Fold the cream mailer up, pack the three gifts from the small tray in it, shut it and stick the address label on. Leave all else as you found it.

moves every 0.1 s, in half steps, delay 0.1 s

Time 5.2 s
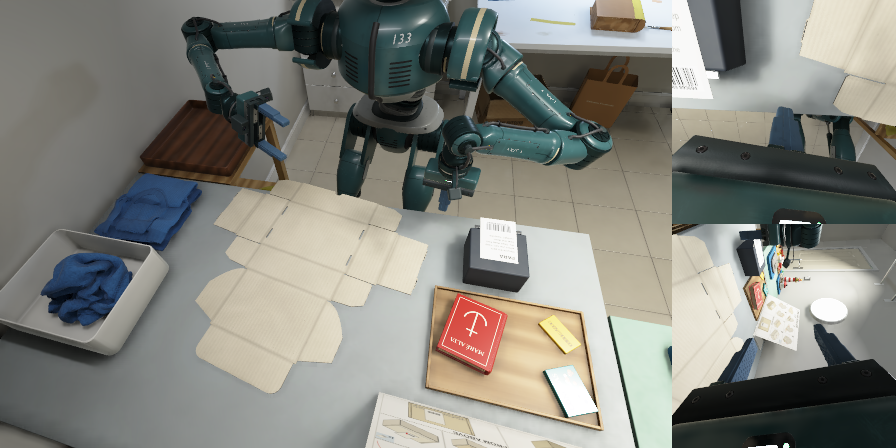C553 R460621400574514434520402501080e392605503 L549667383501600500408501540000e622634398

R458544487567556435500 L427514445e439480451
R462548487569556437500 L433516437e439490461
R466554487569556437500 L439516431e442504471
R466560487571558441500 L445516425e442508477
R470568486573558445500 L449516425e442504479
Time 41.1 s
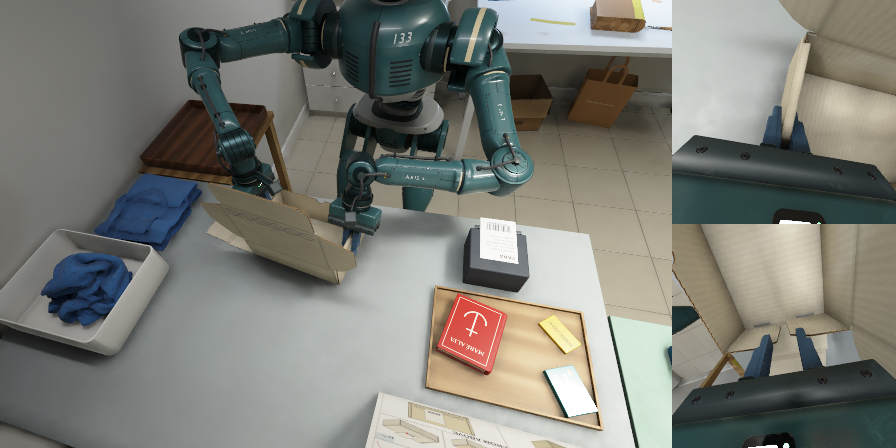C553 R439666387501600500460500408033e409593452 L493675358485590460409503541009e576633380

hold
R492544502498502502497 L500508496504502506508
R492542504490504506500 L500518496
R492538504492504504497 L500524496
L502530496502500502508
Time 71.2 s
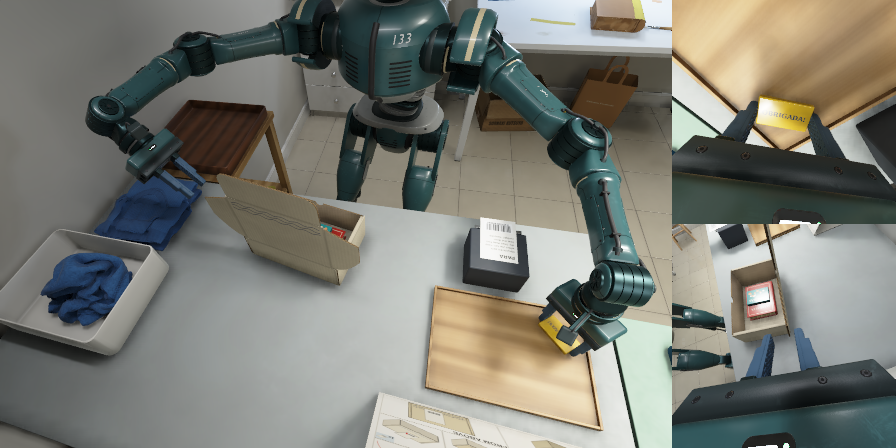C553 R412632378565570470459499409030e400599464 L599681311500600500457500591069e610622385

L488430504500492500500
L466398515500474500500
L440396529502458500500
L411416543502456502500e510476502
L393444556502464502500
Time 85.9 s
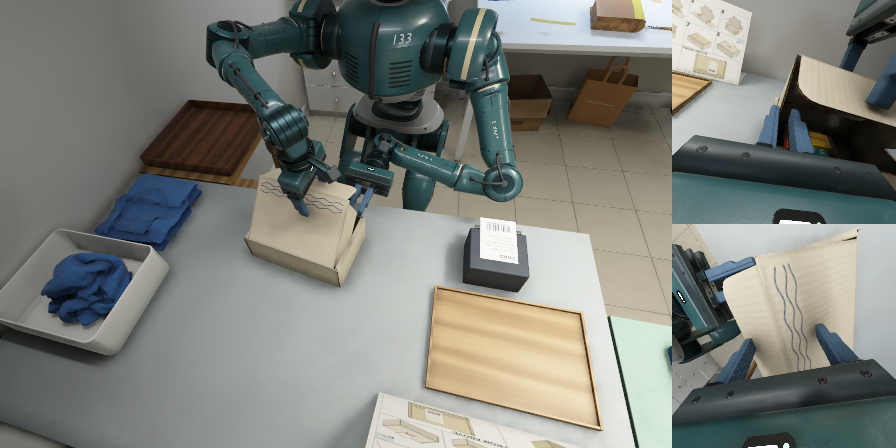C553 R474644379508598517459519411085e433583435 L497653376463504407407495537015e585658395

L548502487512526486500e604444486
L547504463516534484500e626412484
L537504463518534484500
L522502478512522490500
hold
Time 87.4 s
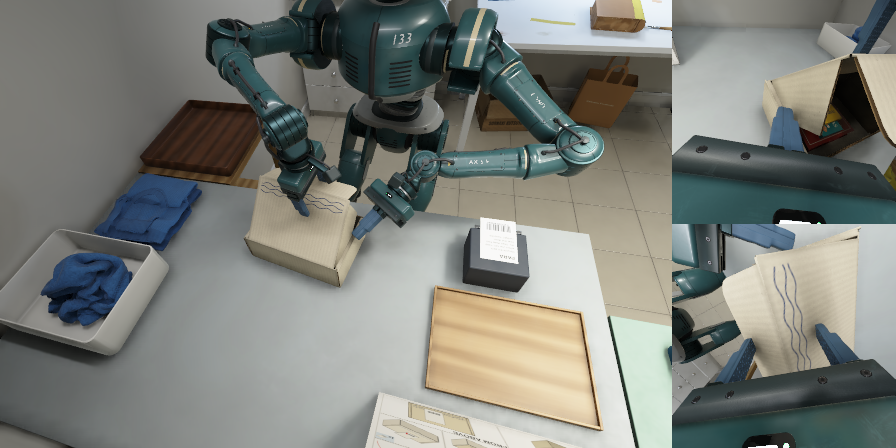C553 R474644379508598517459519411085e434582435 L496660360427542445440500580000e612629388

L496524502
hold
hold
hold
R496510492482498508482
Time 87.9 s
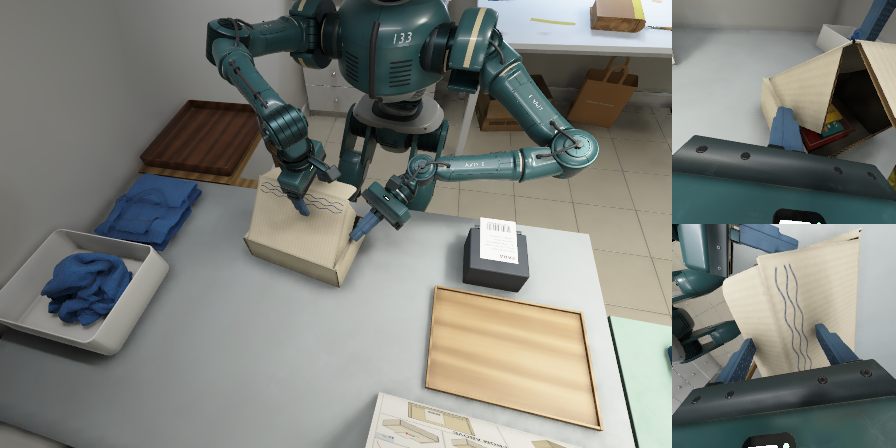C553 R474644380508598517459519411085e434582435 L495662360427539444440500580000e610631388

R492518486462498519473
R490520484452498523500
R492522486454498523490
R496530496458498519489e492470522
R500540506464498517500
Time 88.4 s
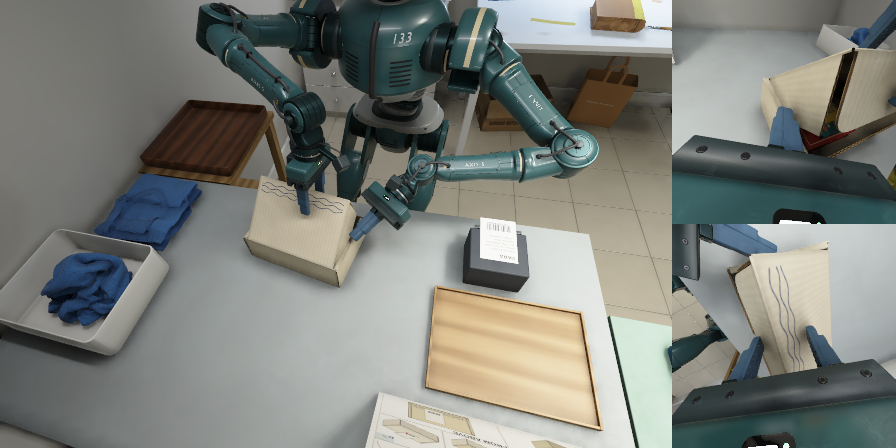C553 R473648377492598484460482410064e430577440 L495662361427539444440500580000e610631388

R504544512470498512500
R506548516482500508500 L504518502
R506548518502500498500 L520496502
R506544516524500490503 L542474505500502494526
R504538514544500481500 L572468515480516496500
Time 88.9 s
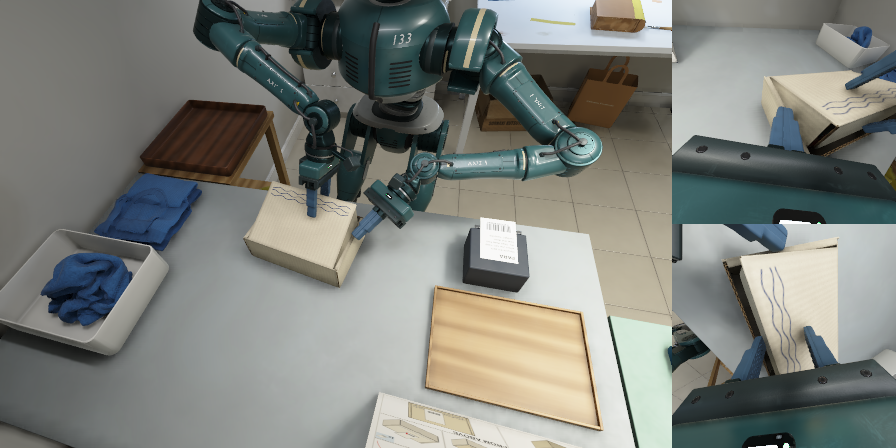C553 R475658382487594469462467414055e429574441 L498661361427541445440500580000e611631389

R506532512554500479500e500552476 L592476531462530501500
R504524510544500481500e506546476 L585494533462530501500
R504514506528500488500e506530484 L558502527470522500500
R502512502518500492500e504522490 L540504519476516500500
R502510502514500494500 L538504517476516500500
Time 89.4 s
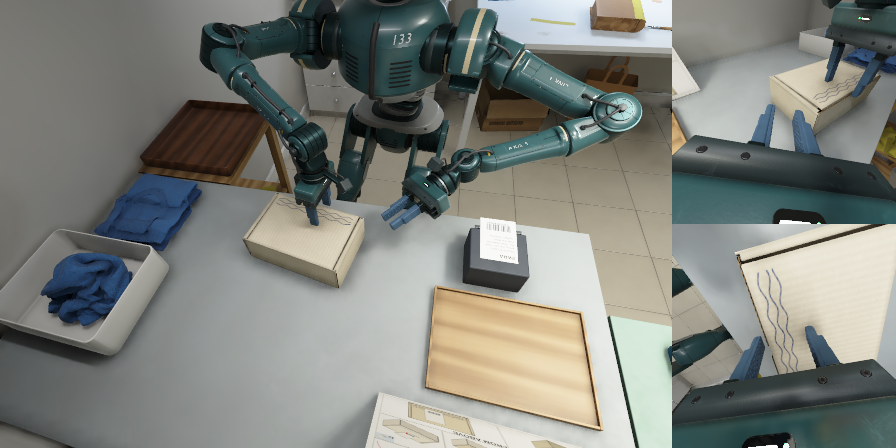C553 R475664384501600501460501408058e429585437 L516657368417528452457523587026e633622404

R502510502514500494500 L540504517478516498500
R502508502514500494500 L546508519474514494500
R502510502 L558510525464510489500
L568512531454508485500
L575510537446508481500
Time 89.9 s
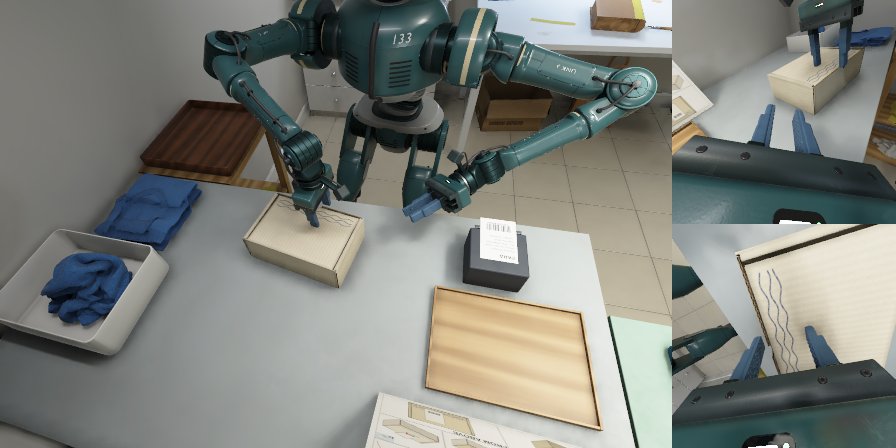C553 R475664383504599509460510409058e430588435 L530658374413521456469548582026e641615415

L589512545436510477500e515422534
L603512546430508473500e506414528
L615512536432500469500
L620512516439484465500
L630512488451462463500
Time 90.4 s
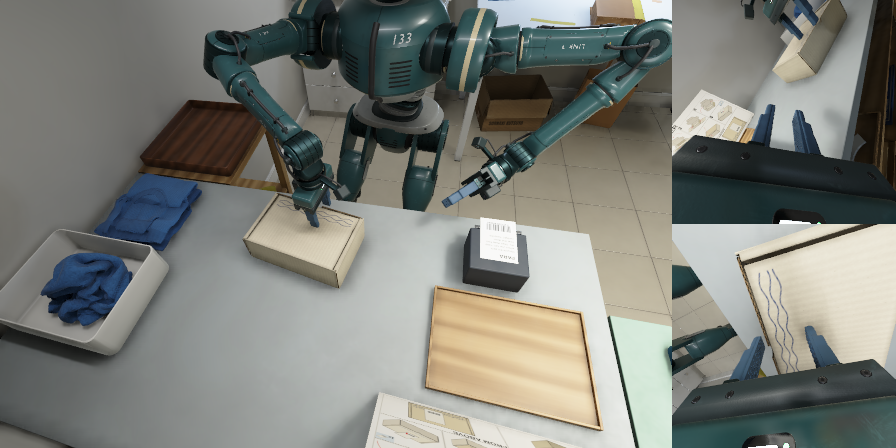C553 R475664383504600509460510409058e430588435 L556661385415515449490590543026e645594423

L628512470463448465500
L608510468474452470500
L578506475484464478500
L542504483492480488500
hold
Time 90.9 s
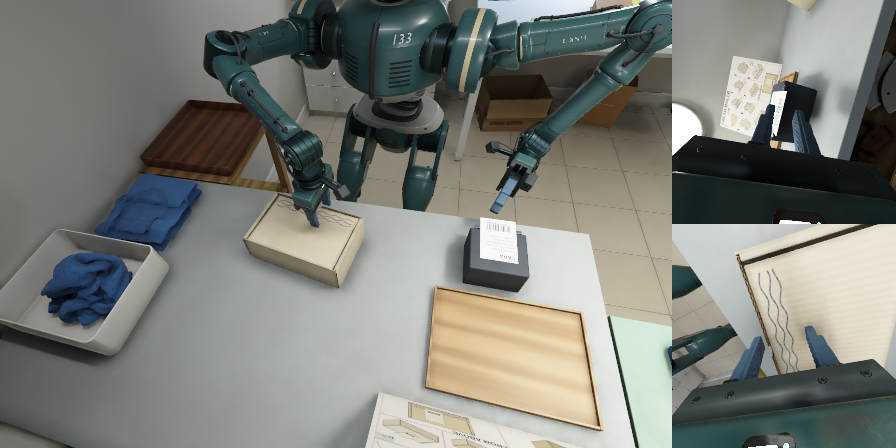C553 R475664383504600509460510409058e430588435 L582663380443517419504598518026e644586426

hold
L500502498500498500500
hold
L500500500
R500502502504498498460 L498500492
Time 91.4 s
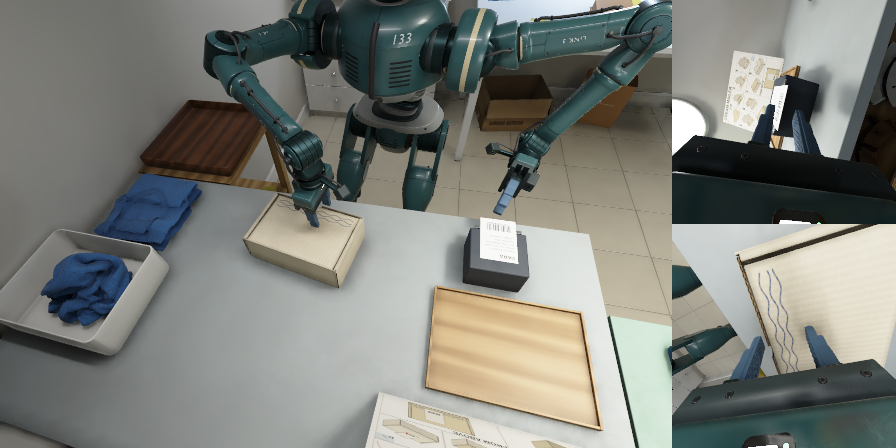C553 R475664383504600509460510409058e430588435 L583663379445516418504598517026e644586426

R498480500504500498460 L492502470
R482458496502500498460 L487502452
R442448481496500502460e478476522 L487500452
R402456470492500504462e468480528 L491500464500500500474
R379464462490500504500e464488531 L496500480
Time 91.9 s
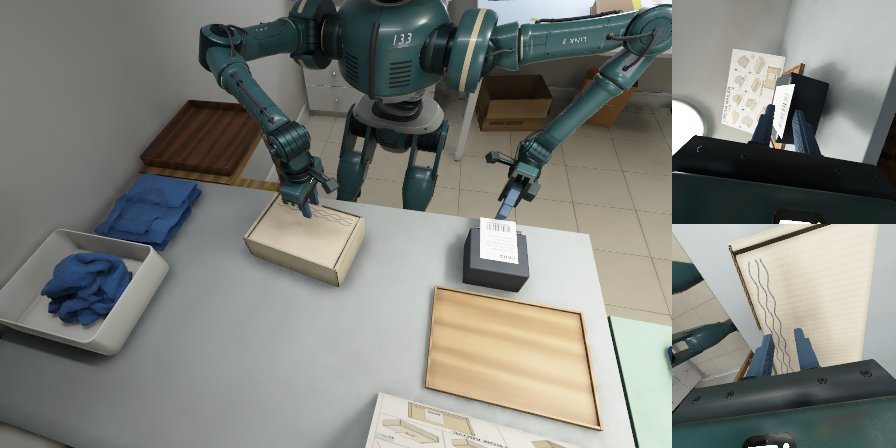C553 R468656381503600508460508409025e428585437 L580663370445516418504598517026e644588426

R379468464490500504500
R400472470490500504500 L500500500
R430480479492500504500
R466490489
R490496496
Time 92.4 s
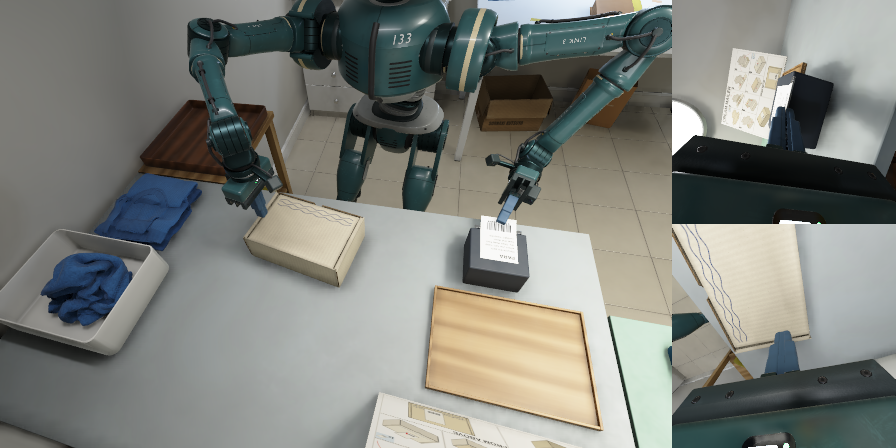C553 R443650374500600500460500408000e420584444 L580663369445516418504599517000e645589426

hold
hold
L498478502
L490456500500502500500
L456450481500508500500
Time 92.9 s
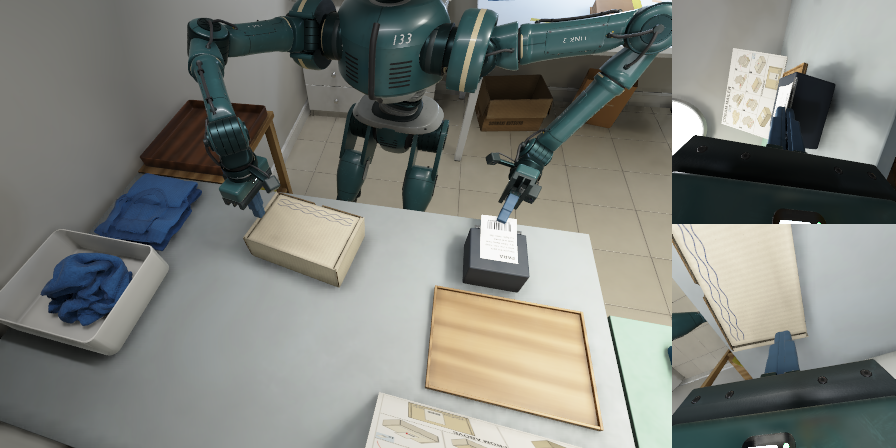C553 R442649373500600500460500408000e420584444 L580661369445516418504598517000e644587426

L417464457500512500500
L393472442500514500500
L387474440500516500500
L383474442500516500500
L379476450500514500500
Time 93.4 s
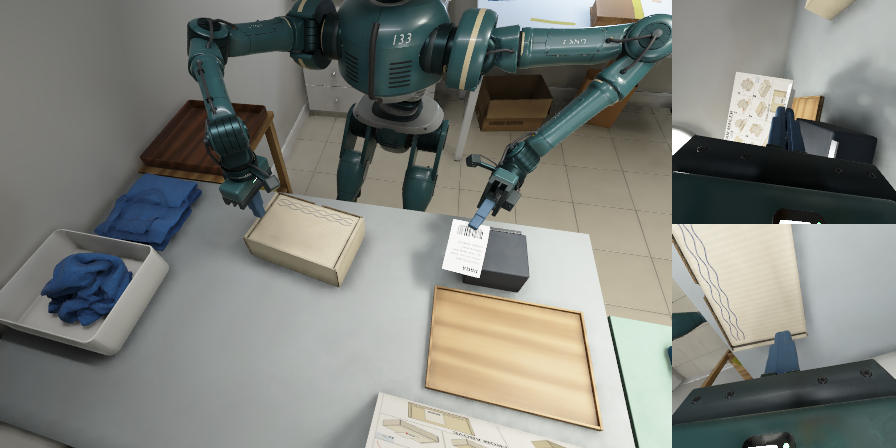C553 R442649373500600500460500408000e420584444 L557652356436517425506598516000e645594424

L376482478500510502500
L372486508498506502500
L372494532e439622439
L375498544
L377500550
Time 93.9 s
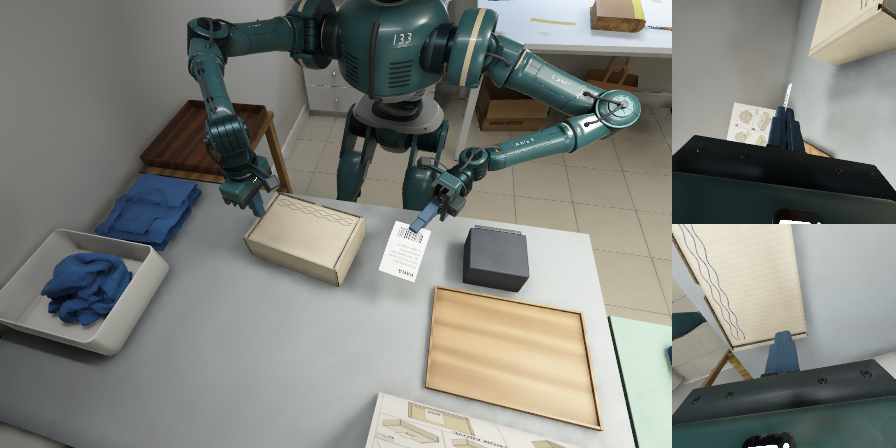C553 R442649373500600500460500408000e420584444 L524648356432516429507599516000e637624410

R500502500 L377502552
L377502550
L379502548e363580462
L379500550
L377500550
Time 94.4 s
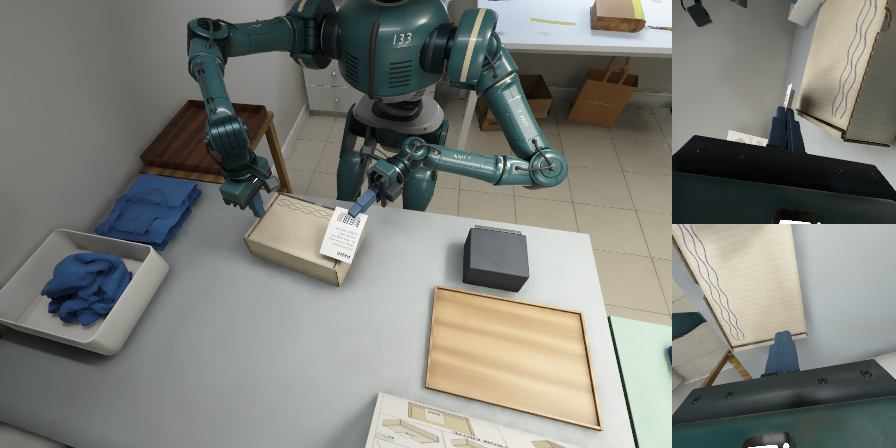C553 R442650373500600500460500408000e420584444 L492649368432516429507599516000e606650397

L381508548
R504502498 L391516546
R524516490 L423526537e418524515
R548532479 L458534525
R564546473e541518461 L486540512502500500500
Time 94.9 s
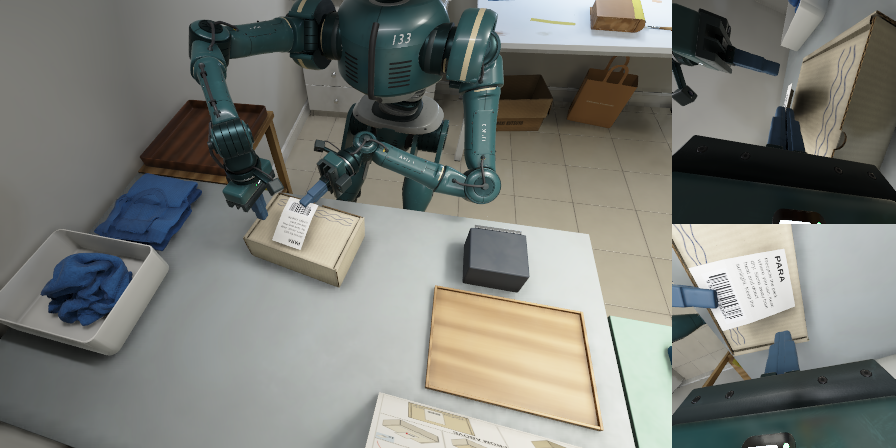C553 R445652372500600500460500408000e421585443 L466653380432516428507599515000e574662398

R566552471 L498538510
R546546479 L502524506
R522540490
R506534498
R502532500
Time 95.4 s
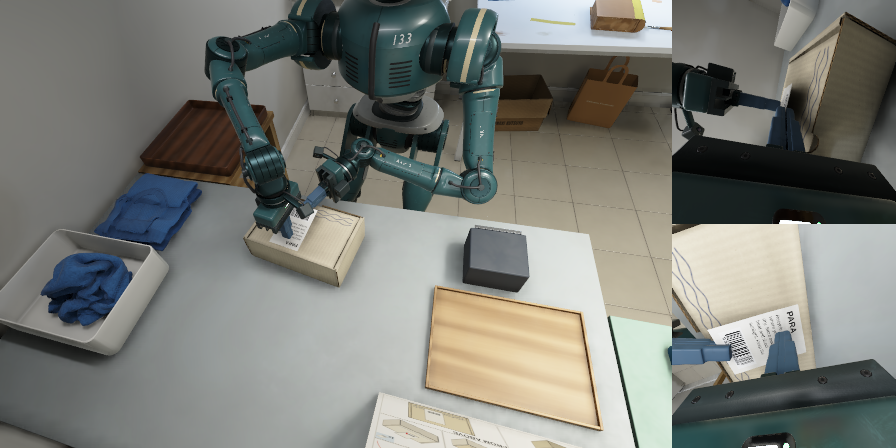C553 R457663367500600500460500408000e430591434 L465659381432516429507598516000e573665401

R500520500
hold
R500516500
hold
hold
L502496500500500502513
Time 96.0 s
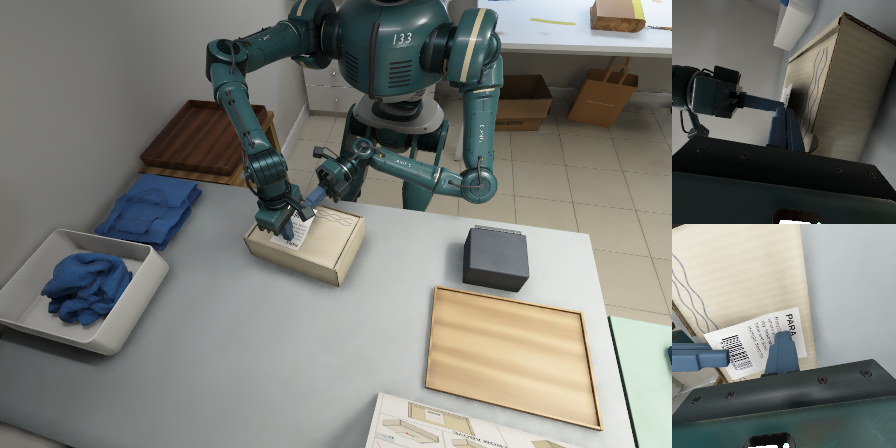C553 R457664367500600499460499408000e430592434 L465659381432517429508598516000e573665400

hold
L500494498
L502496502
L510494524
L525494544500500500537
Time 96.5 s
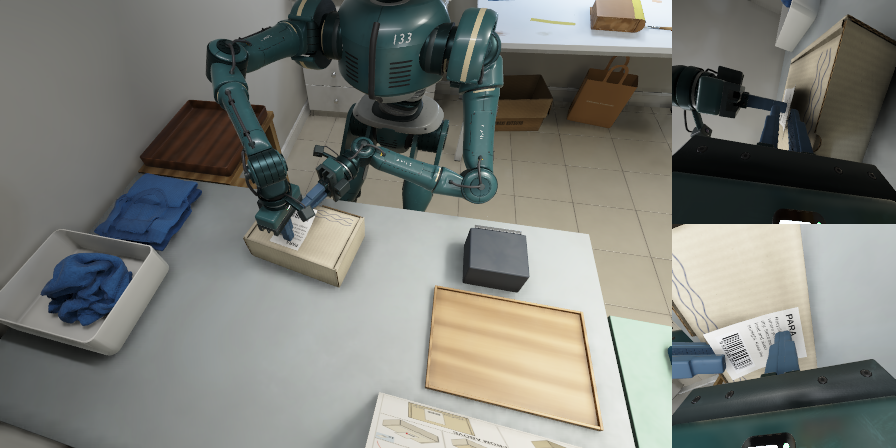C553 R457664367500600499460499408000e430592434 L465658382432516429507599516013e573665400

L545490539
R500514500 L562488513498500500500
R500496500 L584484471496500502500e592472483
R502480504 L599482434496500502500e624446474
R510474524 L607480418494500502500e640428480
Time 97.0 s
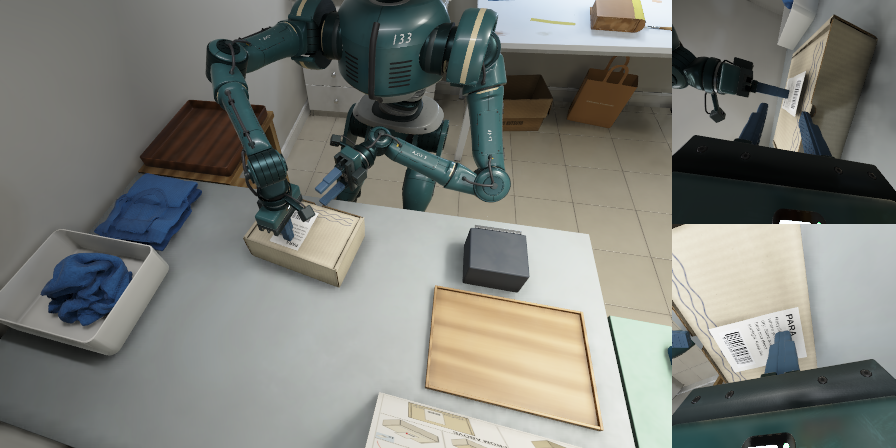C553 R457664367500600500460500408000e430592434 L479655386432515429507599514049e585664401

R519482546 L609480418494500504500
R517502544 L609482418494500504500
R512520528e490494508 L605482422494500502500
R506530512 L589486435
R502530504 L565490451496500500500
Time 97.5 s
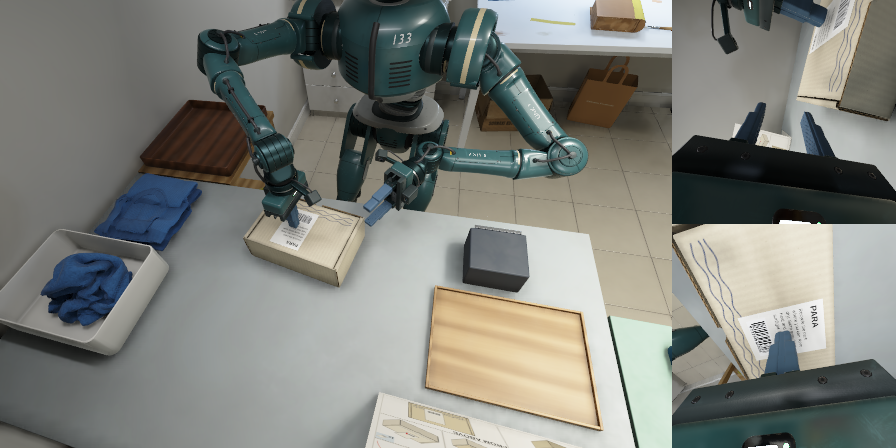C553 R460663375500600499460499408000e425588438 L507650365431510428504599509050e620643402

R500520500 L536494471
R498514500
R500498502 L500502496
R500480506
R510474524
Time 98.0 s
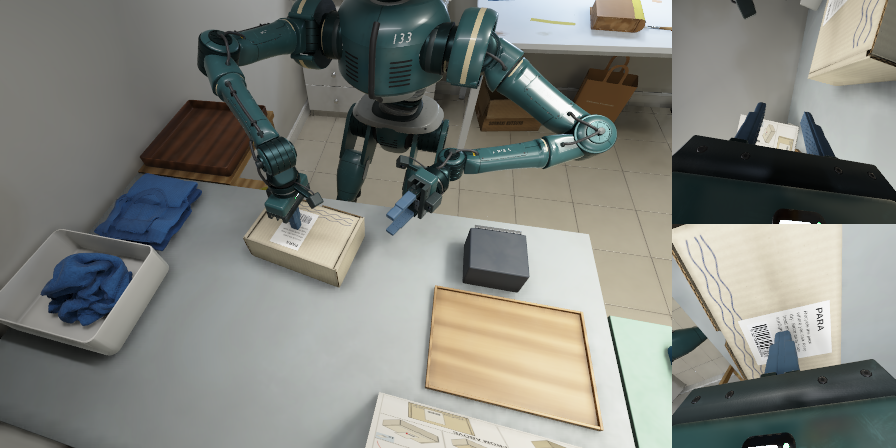C553 R461665375500600500460500408000e425589438 L516648359431508428504600508050e628635405

R519480542e486472520
R519502542
R512518528
R504530514
R500532506
